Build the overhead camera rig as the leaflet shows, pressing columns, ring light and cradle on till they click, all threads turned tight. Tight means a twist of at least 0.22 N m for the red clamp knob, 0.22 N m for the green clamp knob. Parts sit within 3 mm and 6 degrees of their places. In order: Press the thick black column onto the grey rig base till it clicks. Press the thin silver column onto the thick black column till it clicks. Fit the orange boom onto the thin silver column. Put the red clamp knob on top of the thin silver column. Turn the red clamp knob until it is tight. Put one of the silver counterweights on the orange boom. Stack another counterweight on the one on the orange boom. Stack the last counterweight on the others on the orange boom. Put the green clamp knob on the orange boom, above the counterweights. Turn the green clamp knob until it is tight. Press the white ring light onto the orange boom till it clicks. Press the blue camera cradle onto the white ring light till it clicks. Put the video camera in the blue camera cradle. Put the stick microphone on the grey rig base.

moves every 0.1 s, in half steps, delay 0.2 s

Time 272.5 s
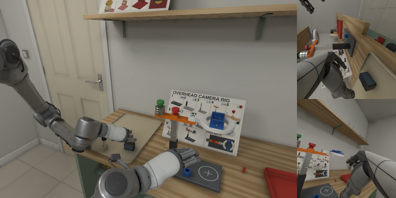C523 R523599354548566557576436511104t509490633i525612635m506613635r489613631e417594262 L471631430524559577404501529047t511493634i516406636m507453580r489457572e363603446

L499516504
L497506501
hold
hold
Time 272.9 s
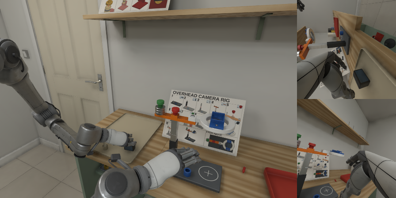C523 R523599354548566557576436511104t509490633i525612635m506613635r489613631e417594262 L471635432523557579404500528047t511493634i516406636m507453580r489457572e362603446

hold
L501516504500504500500
L502534513500506500500
L500544517500506500500
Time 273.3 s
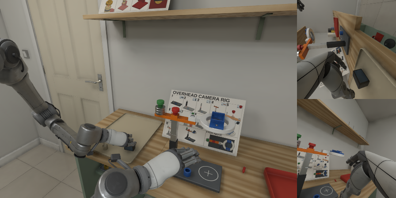C523 R523599354548566557576436511104t509490633i525612635m506613635r489613631e417594262 L471638433524557578405500530047t511493634i516406636m507453580r489457572e362603446

L502546518500504500500
L502540513
L501526509500502500500
L499512504
